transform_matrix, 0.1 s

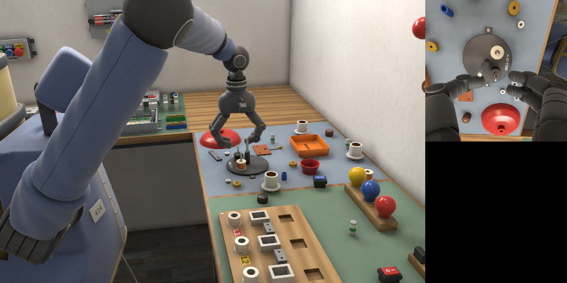R 549 150 67, 0 -1 -100, -99 -13 0, 41, tips 0 -32 159, 15 31 160, -15 31 160. Base. Camera 509 -975 571, -3 92 -40, 100 1 -4
matrix: 0.132 -0.991 -0.001 0.549 -0.991 -0.132 -0.006 0.150 0.006 0.001 -1.000 0.067; gripper: 0.041; thumb: 0.000 -0.032 0.159; index: 0.015 0.031 0.160; middle: -0.015 0.031 0.160
base: 0.000 0.000 0.000

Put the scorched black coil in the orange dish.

matrix: 0.133 -0.991 -0.001 0.549 -0.991 -0.133 -0.006 0.151 0.006 0.002 -1.000 0.044; gripper: 0.040
